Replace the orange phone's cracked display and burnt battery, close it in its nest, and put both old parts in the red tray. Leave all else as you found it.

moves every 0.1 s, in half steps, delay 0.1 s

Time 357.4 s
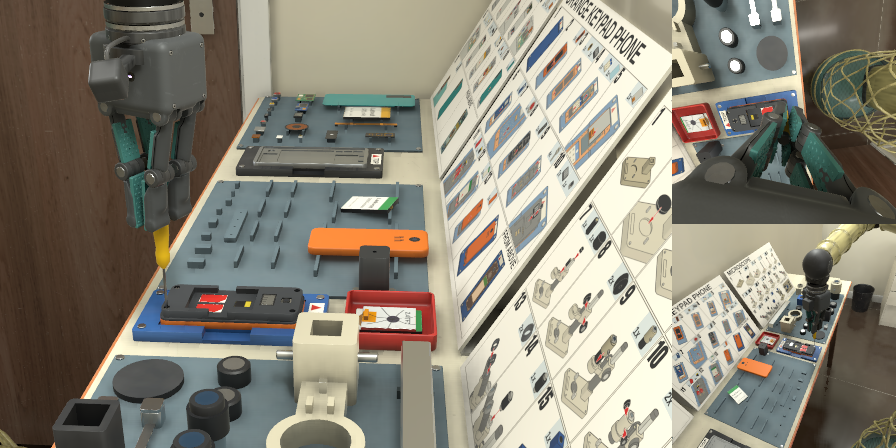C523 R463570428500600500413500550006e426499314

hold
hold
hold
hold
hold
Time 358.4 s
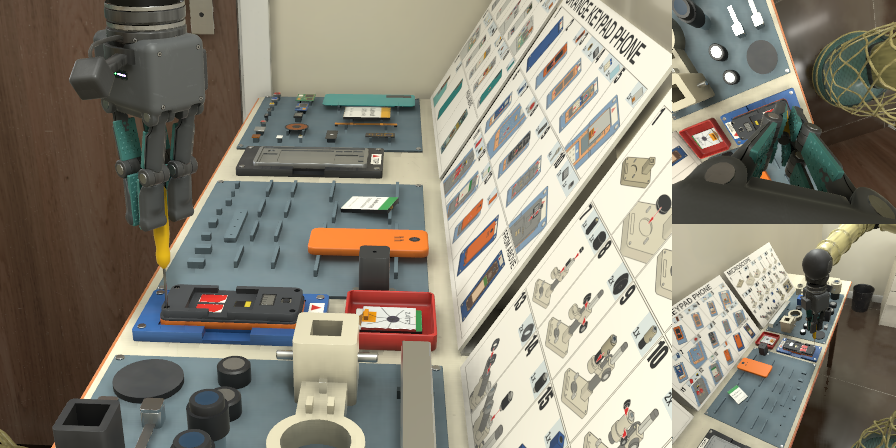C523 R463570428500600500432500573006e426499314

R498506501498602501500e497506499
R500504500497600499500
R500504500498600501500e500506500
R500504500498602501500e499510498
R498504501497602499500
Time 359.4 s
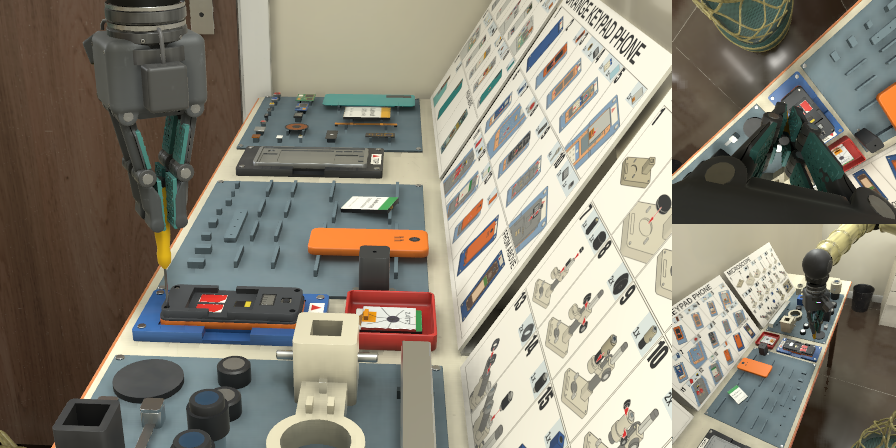C523 R463570428500600500592500539006e426501314

R501504502500600500500
R500504500500600500500e497508499
R500504500500602500500e497510497
R498504501497602499500
R499504503498600501500e502508499
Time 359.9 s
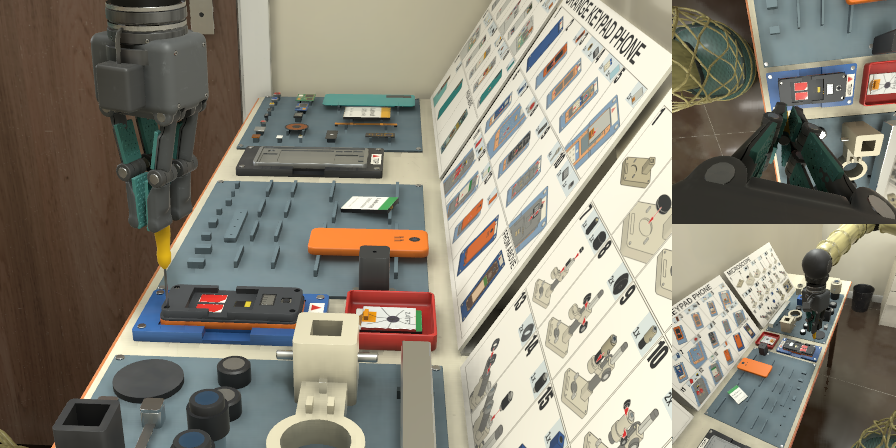C523 R464570428500600500585500447006e426502314

R501504502498600501500
R500504500500600500500e498506501
R499504498499600498500
R498504501497600499500e498506496
R500504500498600501500
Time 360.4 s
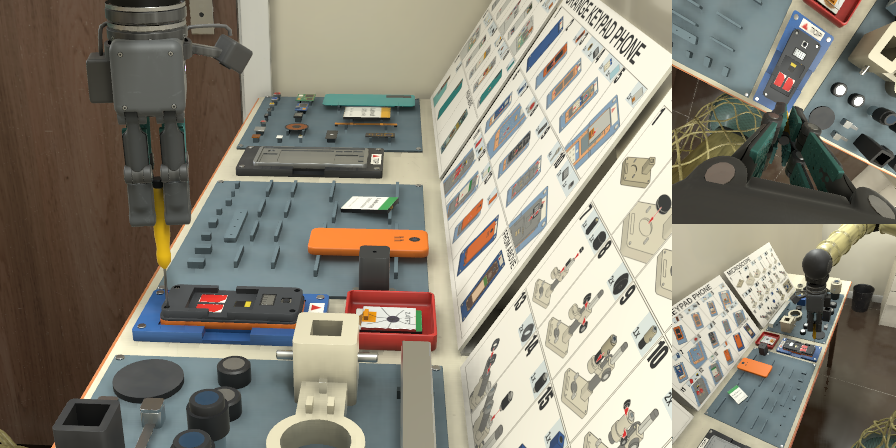C523 R463570428500600500505500400006e426502314

R498504501498598501500e499508498
R498504501498600501500
R498504501498600501500
R500504500500600500500e499510498
R499504503500600500500
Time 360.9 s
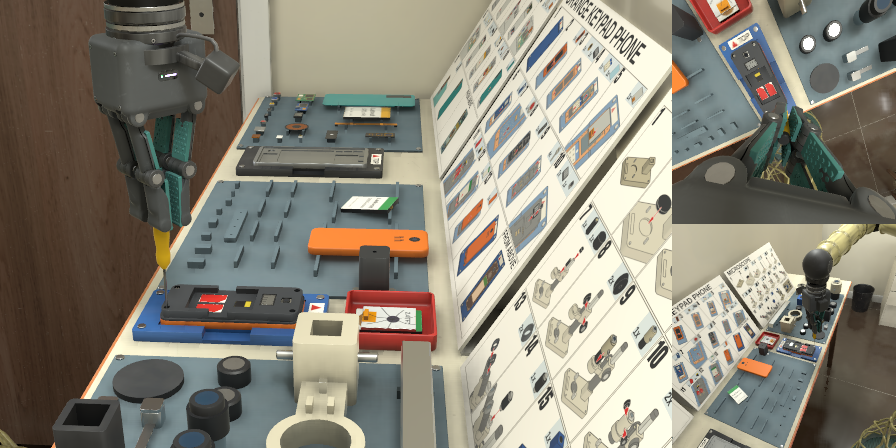C523 R463570428500600500421500438006e426502314

R498504501500590500500e500508500
R501504502500554500500
hold
hold
hold
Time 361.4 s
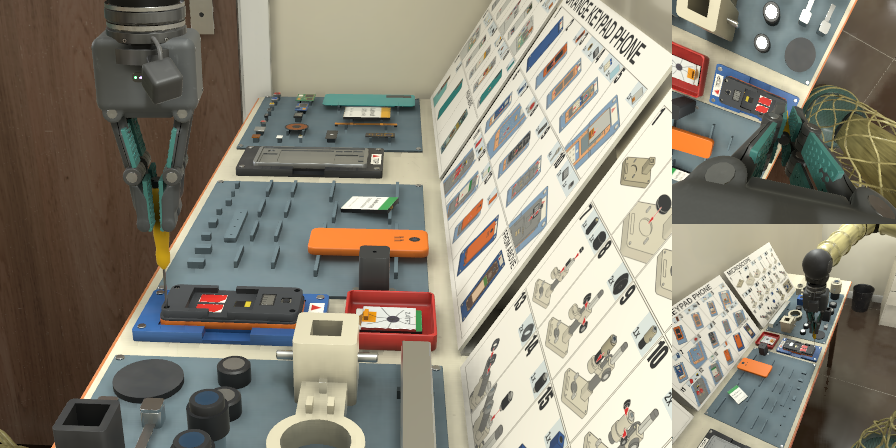C523 R463570428500600500400500496006e426504314

hold
hold
hold
R499498503
R499494503500492500500
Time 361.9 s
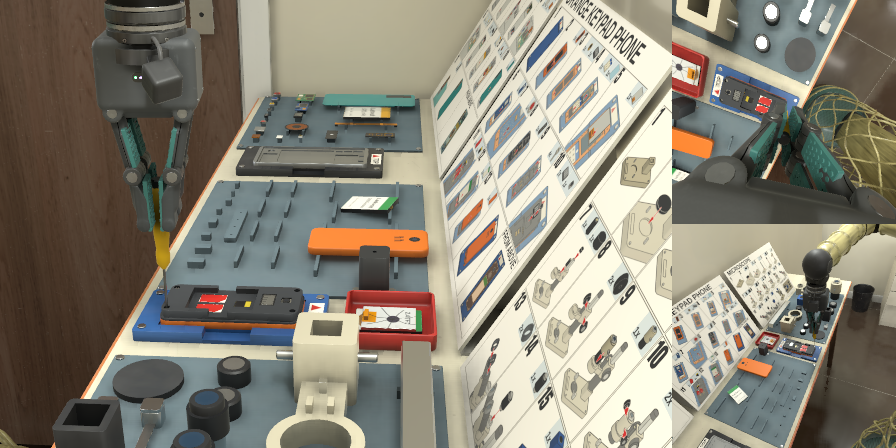C523 R463570428500600500400500496006e426504314

R500492500500458500500e499500498
R500496500503420501500e499502498
R500500500503402501500
R500500500502400499500e500496500
R501498502502400499500
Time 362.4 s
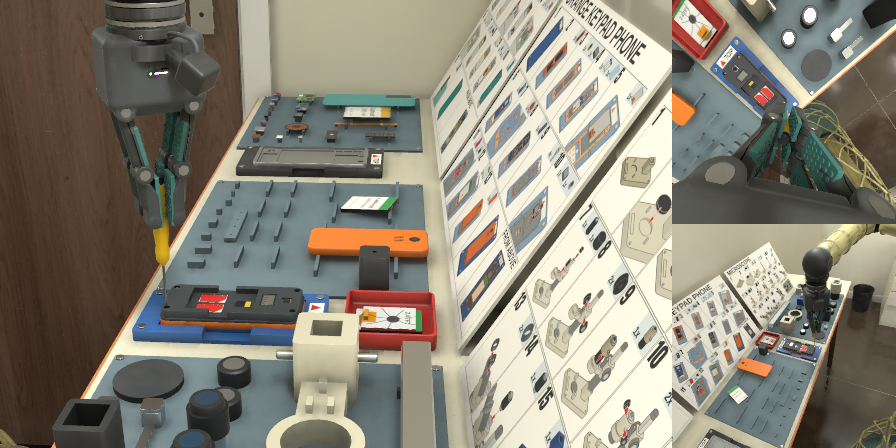C523 R463569428500600500415500447006e426503313

R501498502500400500500e502498499
R500500500500400500500
R498500501500400500500e502502499
R501498502503400501500
R499500503503400501500e501496502
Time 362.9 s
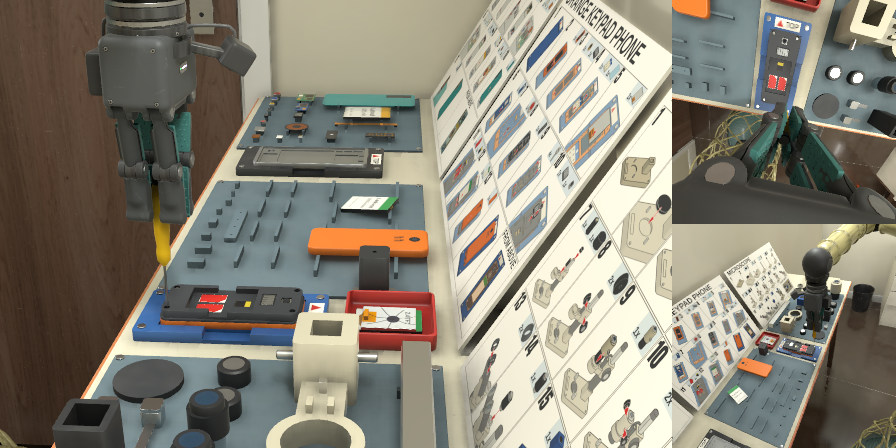C523 R463569428500600500494500400006e426503314

R500500500502400499500e500504500
R500498500502400499500
R500500500502400499500e498496501
R499500503502400499500
R499498503500400500500e503498501
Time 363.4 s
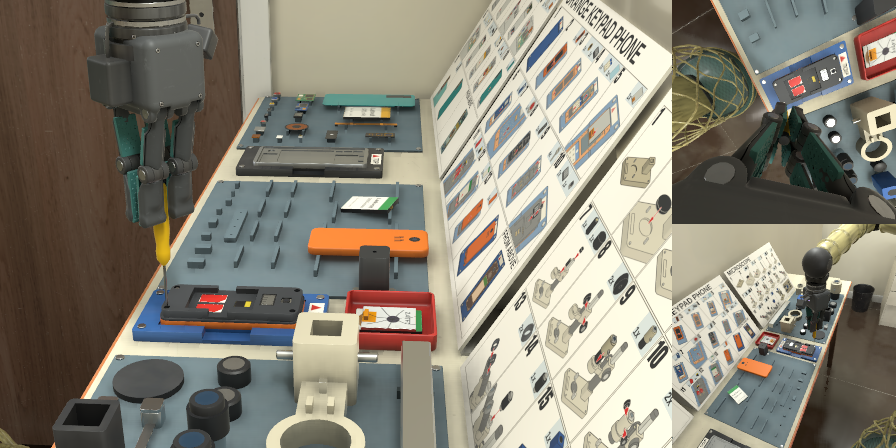C523 R463569428500600500578500438006e426502314

R501496502500402500500e503502503
R498502501502402499500
R500500500503400501500e499498498
R500498500503398501500
R499502503502400499500e501498502
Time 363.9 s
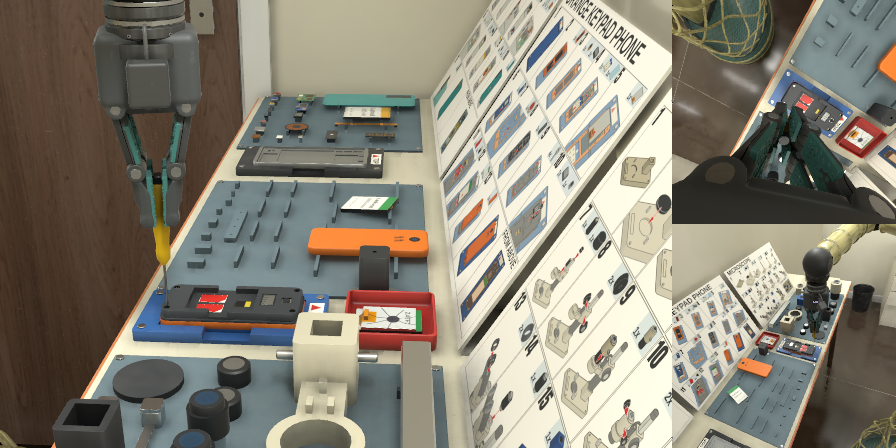C523 R463568428500600500596500528006e426501314

R499502503502400499500
R500498500502400499500e497500499
R500496500502400499500
R498498501500400500500e502502499
R501498502500400500500
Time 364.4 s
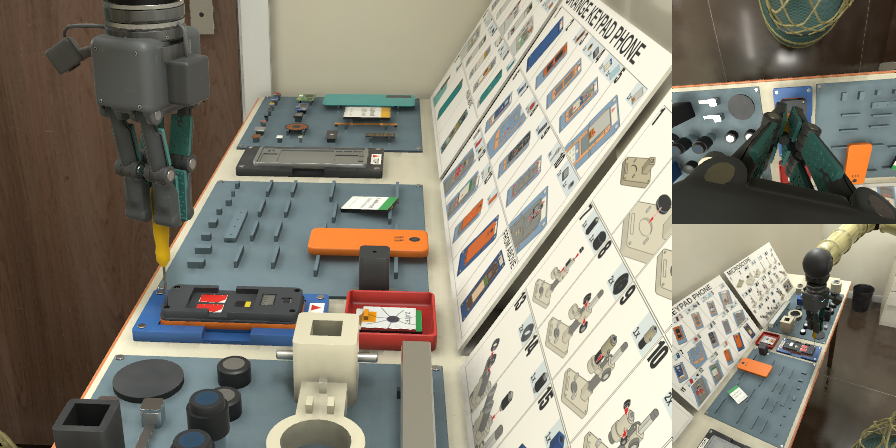C523 R463569428500600500532500595006e426501314

R501504502502402499500e501500502
R498502501503402501500e497504497
R499498498503400501500
R500498500502400499500e500498500
R501498502500410500500
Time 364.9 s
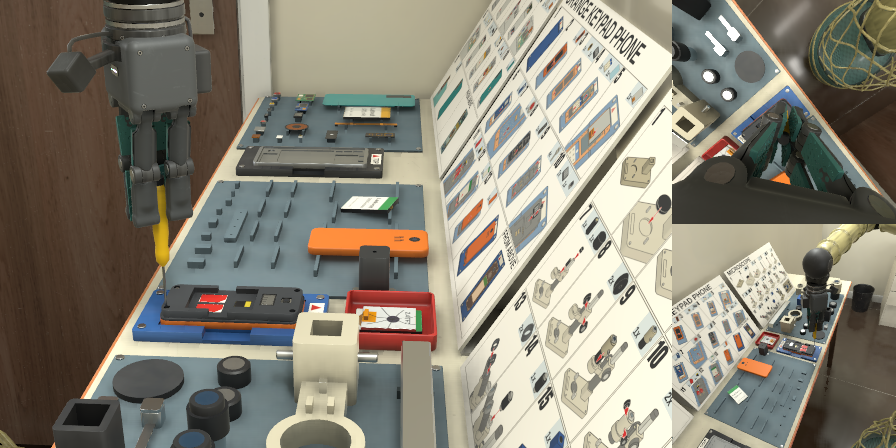C523 R463569428500600500442500581006e426500314

R499502503500446500500e501502502
R498504501
R499504498500498500500
R501506502
hold
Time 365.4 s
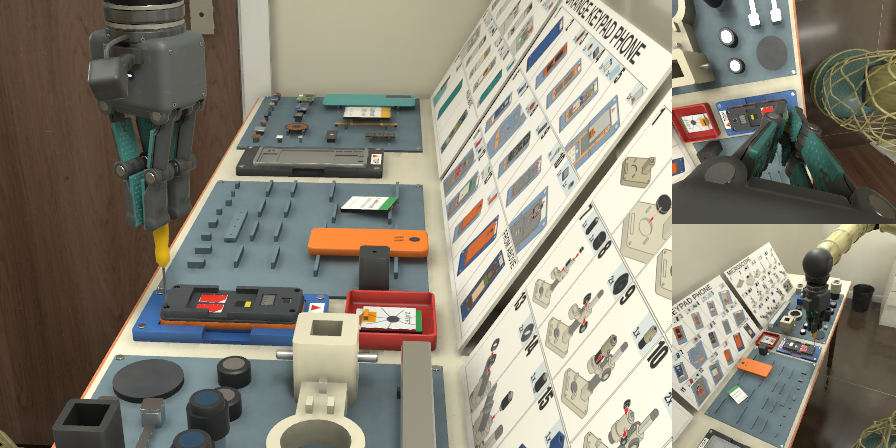C523 R463569428500600500413500550006e426501314

hold
R500504500
hold
R500504500500510500500
R500504500500546500500
